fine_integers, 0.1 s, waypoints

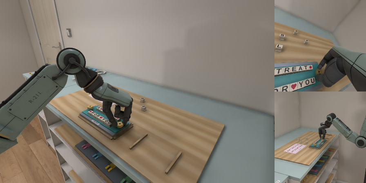R 448 317 908, 0 1 -100, 96 26 0, 6, tips 14 38 147, 23 73 150, 8 54 76, -14 52 67. Base. Camera 558 -117 1220, -9 91 -40, 100 10 -1
44804,31711,90837,-19063,-24951,-84,598,1420,3828,14734,2253,7282,14976,837,5390,7572,-1419,5215,6743,0,0,0

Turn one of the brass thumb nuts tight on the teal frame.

44766,31500,90786,-21609,-22859,-53,0,3221,7528,13134,2815,3768,13278,837,5271,7661,-1422,5223,6746,-8,0,5
